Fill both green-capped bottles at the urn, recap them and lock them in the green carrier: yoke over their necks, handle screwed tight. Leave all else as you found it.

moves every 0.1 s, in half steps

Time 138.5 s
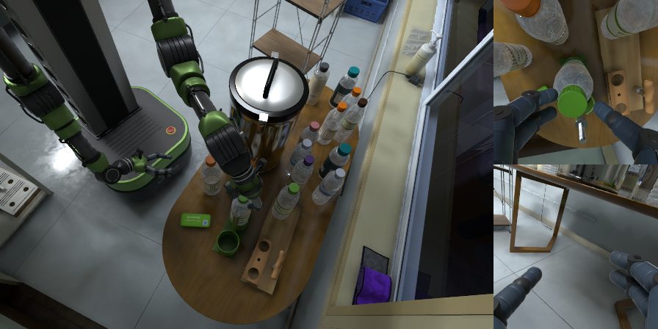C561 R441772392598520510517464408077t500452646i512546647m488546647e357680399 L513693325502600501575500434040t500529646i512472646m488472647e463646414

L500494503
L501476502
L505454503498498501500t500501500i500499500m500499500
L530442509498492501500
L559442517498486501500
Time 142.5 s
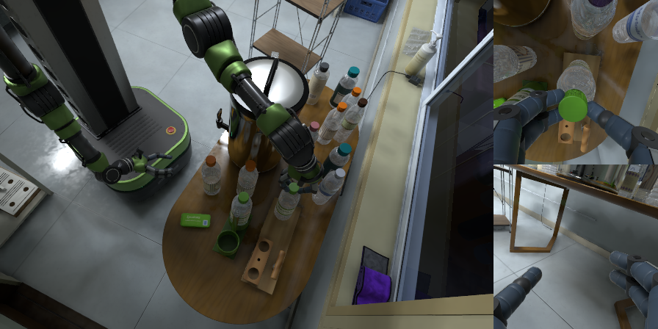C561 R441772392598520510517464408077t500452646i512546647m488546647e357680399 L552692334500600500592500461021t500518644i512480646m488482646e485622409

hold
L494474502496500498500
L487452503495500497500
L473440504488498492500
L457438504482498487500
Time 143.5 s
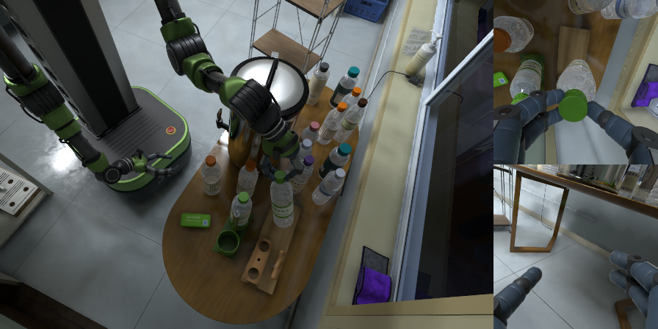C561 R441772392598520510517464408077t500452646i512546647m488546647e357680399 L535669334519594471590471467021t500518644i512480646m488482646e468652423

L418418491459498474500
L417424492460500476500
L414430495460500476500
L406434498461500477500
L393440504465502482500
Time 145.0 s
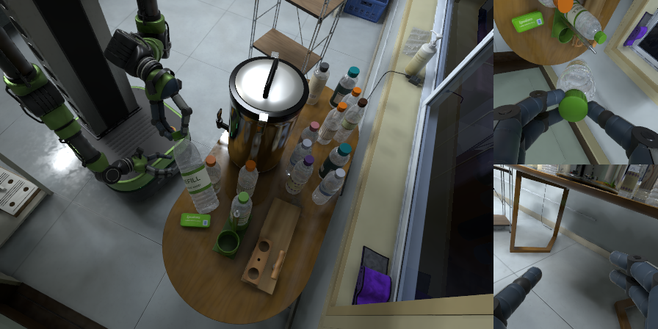C561 R441772392598520510517464408077t500452646i512546647m488546647e357680399 L467654355534562429582443490021t500519644i512480646m488482646e433679464

L422560604493502503500
L431568606493502503500
L441574609494502505500t500476489i500523490m500523490
L449578610497502505500
L459582609501502507500
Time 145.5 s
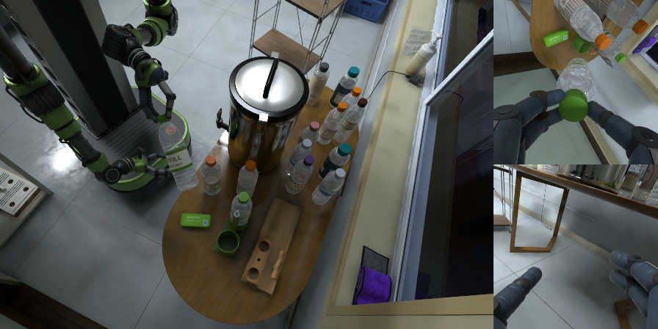C561 R441772392598520510517464408077t500452646i512546647m488546647e357680399 L453669378531559426583445491021t500519644i512480646m488482646e436678496

L470590606507500512500
L480596603515500516500
L489600598521500519500
L495604593525502518500
L502610583525500518500
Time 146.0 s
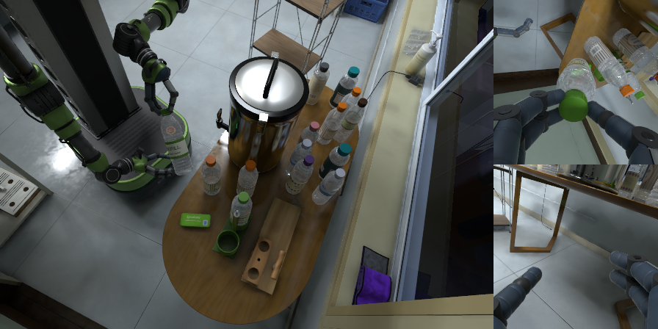C561 R441772392598520510517464408077t500452646i512546647m488546647e357680399 L450687398524569432589456486021t500519644i512480646m488482646e445670520

L509618572527500517500
L515624557525500518500
L521630545527500517500
L522632531525500516500
L524634517524498514500
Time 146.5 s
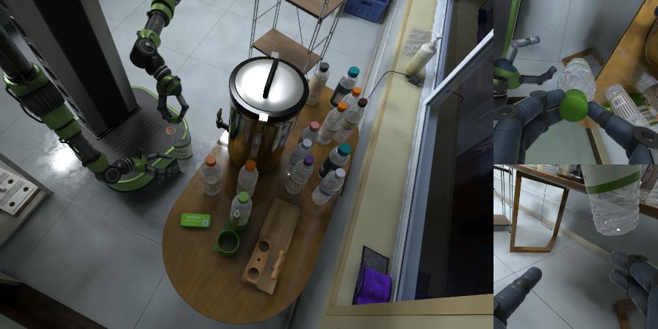C561 R441772392598520510517464408077t500452646i512546647m488546647e357680399 L453718411514585448594472479021t500519644i512480646m488482646e439666529

L523634497522498511500
L522634480520498509500
L520630464520500509500
L518622455517500509500
L513602456513500507500
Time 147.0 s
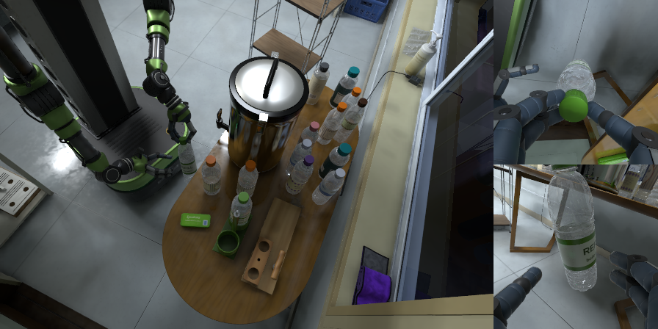C561 R441772392598520510517464408077t500452646i512546647m488546647e357680399 L458746405507592461595482476021t500519644i512480646m488482646e430673515

L508576465511498504500
L504542479
L501516492503500500500
hold
hold
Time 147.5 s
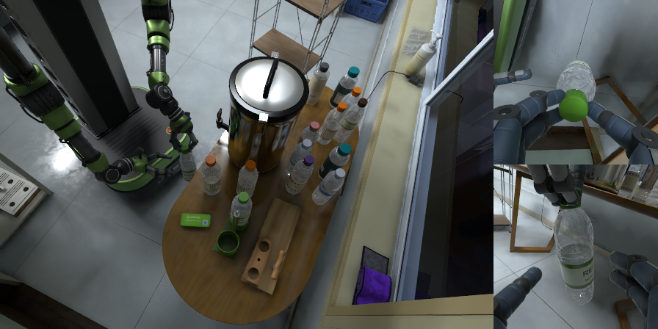C561 R441772392598520510517464408077t500452646i512546647m488546647e357680399 L458754402506593465596484476021t500519644i512480646m488482646e430676507

hold
hold
hold
L499500498
hold
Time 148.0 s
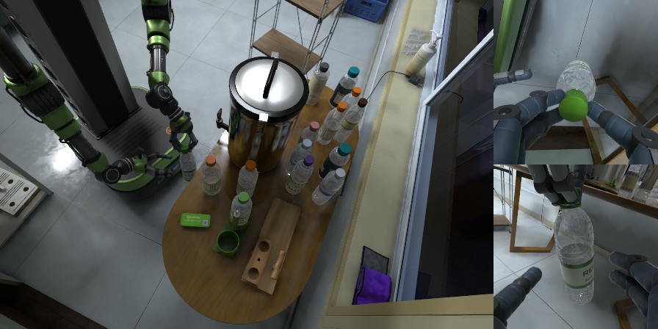C561 R441772392598520510517464408077t500452646i512546647m488546647e357680399 L458754402506593465596484476021t500519644i512480646m488482646e430676507

hold
L500500500
hold
hold
R524502504499498496500
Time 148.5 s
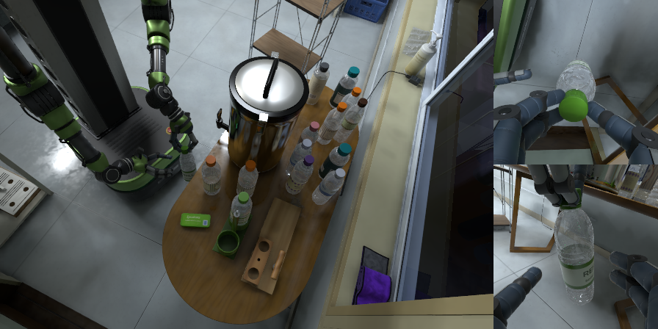C561 R441772392598520510517464408077t500452646i512546647m488546647e357680399 L458754401506593465596484476021t500519644i512480646m488482646e430676506

R549504507501498492500
R569502509501496492500
R571502512
R566500512500498497500
R556498512
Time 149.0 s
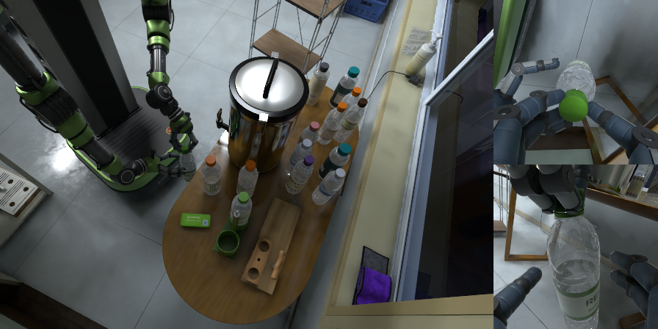C561 R454772394598515511516464408077t500452646i512546647m488546647e370680390 L458754401506593465596484476021t500519644i512480646m488482646e430676506

R537498508
hold
Lt500476490i500523490
Rt500504500i500496500m500496500
Rt500505500i500495500
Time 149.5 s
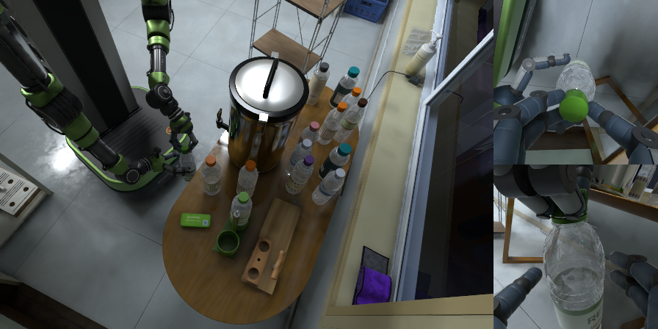C561 R458772395598515512516464408074t500454646i512545647m488545647e374679388 L458754401506593465596484476021t500519645i512480646m488482646e430676506

Rm500495500
Rt500505500i500495500m500495500
Rt500505500i500495500m500495500
Rt500505500i500495500m500495500
Rt500505500i500495500m500495500
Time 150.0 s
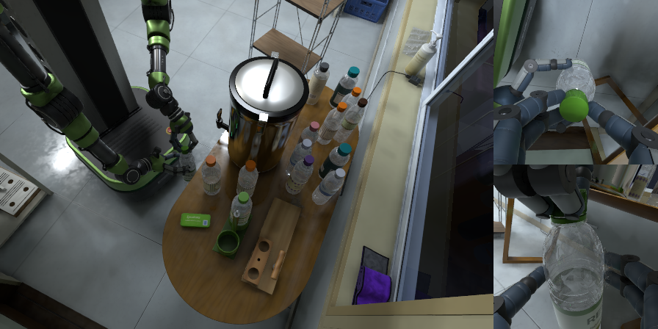C561 R458772395598515512516464408060t500461646i512538647m488538647e374679388 L458754401506593465596484476021t500519645i512481646m488482646e430676506

Rt500505500i500495500m500495500
Rt500505500i500495500m500495500
Rt500500499i500499500m500499500
Rt500506499i500496499m500496499
Rt500513497i500491498m500491498
